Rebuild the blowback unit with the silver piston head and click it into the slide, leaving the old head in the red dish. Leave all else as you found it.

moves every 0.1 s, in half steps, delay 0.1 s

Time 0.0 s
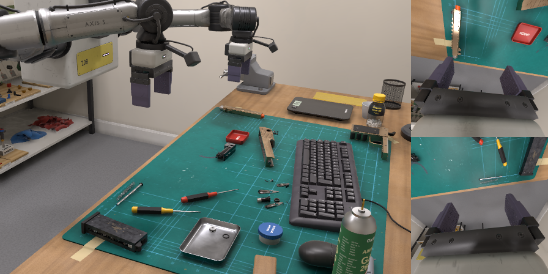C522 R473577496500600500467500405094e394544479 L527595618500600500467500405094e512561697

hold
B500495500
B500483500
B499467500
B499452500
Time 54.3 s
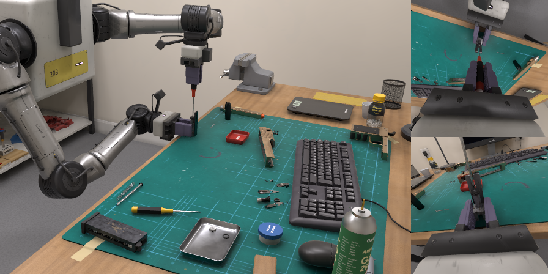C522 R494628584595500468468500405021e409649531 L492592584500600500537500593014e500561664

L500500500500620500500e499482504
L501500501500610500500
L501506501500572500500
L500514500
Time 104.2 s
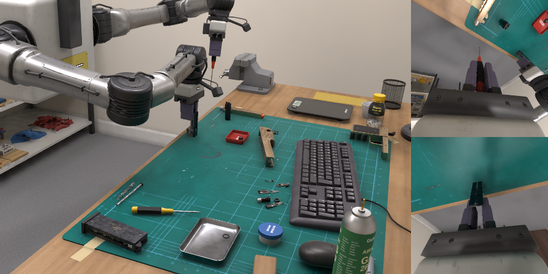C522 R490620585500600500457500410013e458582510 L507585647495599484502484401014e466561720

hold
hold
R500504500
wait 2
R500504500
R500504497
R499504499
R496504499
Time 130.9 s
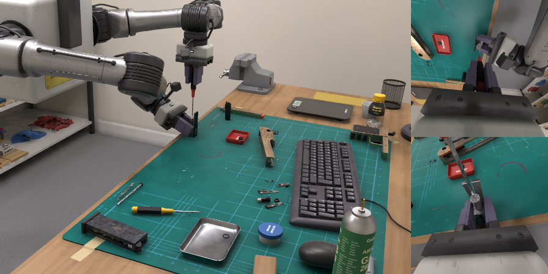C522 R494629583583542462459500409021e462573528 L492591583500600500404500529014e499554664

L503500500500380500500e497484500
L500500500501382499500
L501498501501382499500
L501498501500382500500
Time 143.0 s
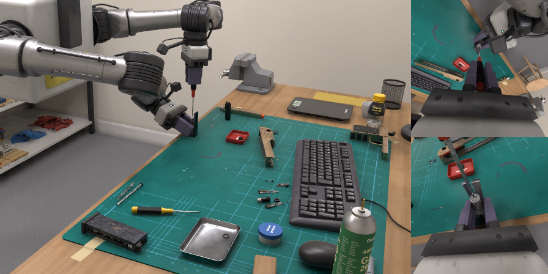C522 R494629583583542462459500409021e462572528 L492592583500600500457500590014e499555664

L501500499500380500500
L501500499500380500500
L501500499500382500500
L503500500500382500500e497482500
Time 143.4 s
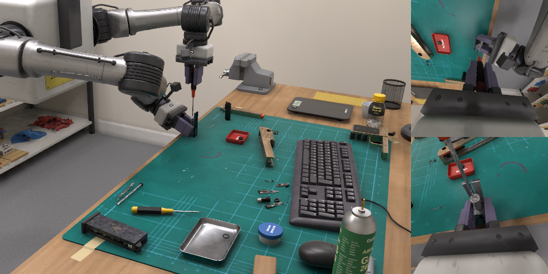C522 R494629583583542462459500409021e462572528 L492592583500600500404500528014e499552664

L501500501500382500500
L501498501500382500500
L501500501500382500500
L501500501500380500500e496482502
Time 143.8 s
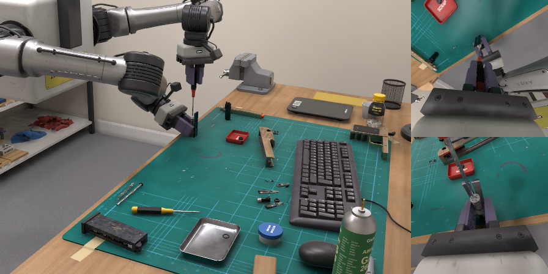C522 R494629583583542462459500409021e462572528 L493591583500600500415500448014e498549664

L501500501500380500500
L501498501500382500500
L501500501500382500500
L500500503501382499500e496482502
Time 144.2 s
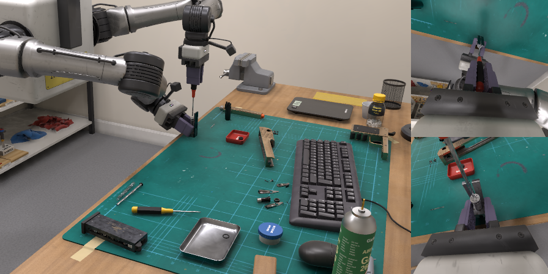C522 R494629583583542462459500409021e462572528 L493592583499600500482500402014e497546665

L499500501501382499500
L499500501500382500500
L499500501499388499500e494480500
L499506501499426499500
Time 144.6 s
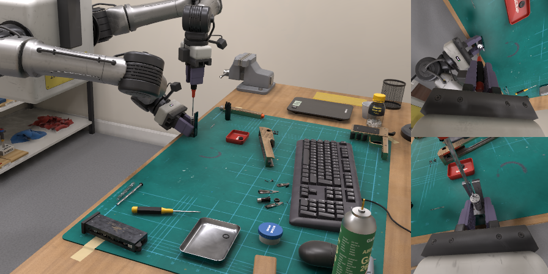C522 R494629583583542462459500409021e462572528 L493592584500600501561501420014e497543665

L500512500500470500500
hold
hold
hold
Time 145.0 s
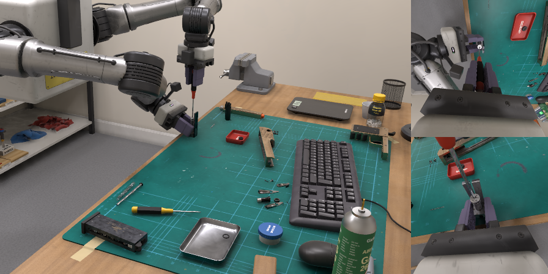C522 R494629583583542463459500409021e462572528 L493593584499600500583501445014e496541665

L500506500500548500500
L500506500500594500500
L501506499500618500500
L501506499500620500500e504516498
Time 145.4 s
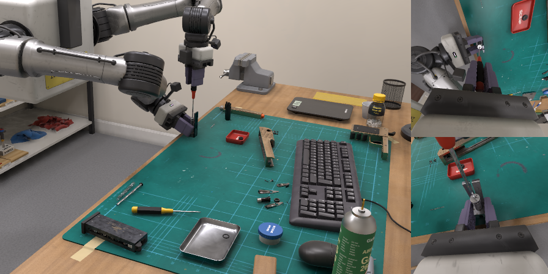C522 R494629583583542462459500409021e462572528 L493593584500600500563501422014e497543665

L499506499500620500500
L499506499500622500500
L499504499500622500500
L499504499500622503500e503514500
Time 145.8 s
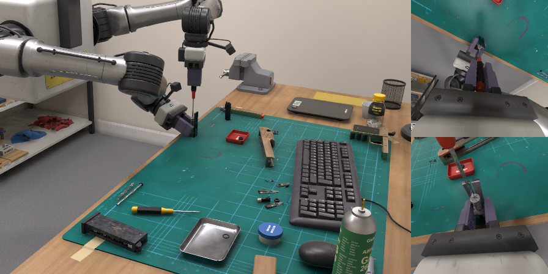C522 R494629583583542462459500409021e462572528 L493593583501600500485500401014e497546665

L499504499500620503500
L497504500501620501500
L497504500501620501500
L497504500501622501500e503514500
